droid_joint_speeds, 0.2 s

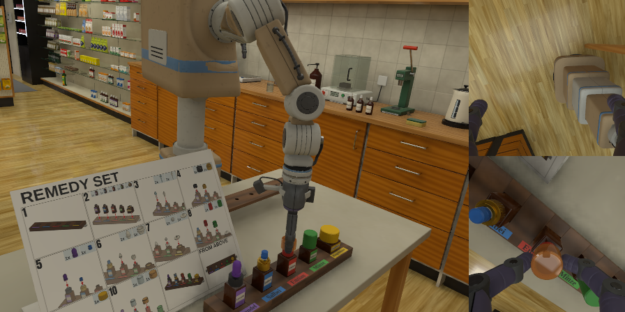R joints 72 117 -133 86 -31 11 10, -33 -665 103, 1 -1 -100, 61 79 0, 25, tips 0 -21 145, 0 21 145. L joints -26 146 35 114 -60 40 -114, 344 324 417, 0 0 -100, 0 -100 0, 126, tips 0 75 146, 0 -74 147. Torso joints 687. Base. Camera -507 -1236 547, 46 82 -33, 88 -47 6

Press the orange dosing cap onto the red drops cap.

[-0.15, 0.08, 0.23, 0.09, -0.10, 0.00, -0.01, 0.92, 0.000, 0.000, 0.000, 0.000, 0.000, 0.000, -0.01, 0.00, 0.00, -0.01, 0.00, 0.00, -0.01, 0.00, 0.000, 0.000, 0.000, 0.000, 0.000, 0.000, 0.001, 0.000, 0.000, 0.00]
